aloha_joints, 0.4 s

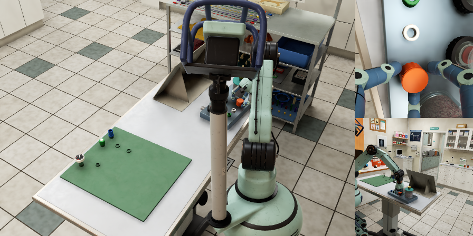R joints 40 33 93 28 54 -53, 441 -285 61, 17 25 -95, 98 -10 14, 40, tips 0 -28 147, 24 15 147, -24 14 147. Torso joints 282. Base. Camera -721 733 1225, 67 -37 -64, -49 -87 0
[0.705, 0.577, 1.618, 0.488, 0.948, -0.928, 0.28, 0.000, -0.028, 0.147, 0.024, 0.015, 0.147, -0.024, 0.014, 0.147, 0.282, 0.000, 0.000, 0.000]

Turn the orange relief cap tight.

[0.705, 0.570, 1.631, 0.495, 0.932, -0.900, 0.21, 0.000, -0.023, 0.147, 0.019, 0.012, 0.147, -0.020, 0.011, 0.147, 0.282, 0.000, 0.000, 0.000]
